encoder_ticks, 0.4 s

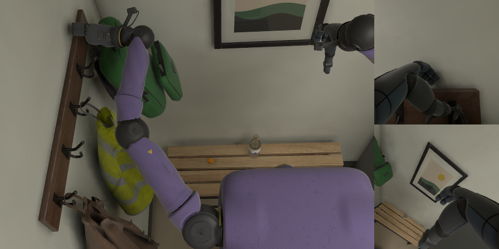R joints 141 12 -74 64 -83 111 -121, 385 -63 1368, -2 7 -100, 100 -1 -2, 83, tips 17 -11 104, 26 92 107, 7 92 107. L joints 124 40 -118 54 -150 89 -61, 596 605 1263, 53 64 -55, 36 -76 -54, 56, tips 17 -3 106, 26 -75 106, 7 -75 106. Torso joints 699. Camera -302 217 2216, 50 7 -86, 1 -100 -7
3649,2189,1204,2776,1105,3307,667,83,17,-11,104,26,92,107,7,92,107,3458,2505,705,2663,344,3060,1352,56,17,-3,106,26,-75,106,7,-75,106,699

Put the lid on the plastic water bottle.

3495,2380,1208,3098,1039,3084,929,83,17,-11,104,26,92,107,7,92,107,3505,2486,717,2744,363,3145,1331,56,17,-4,106,26,-76,106,7,-76,106,699
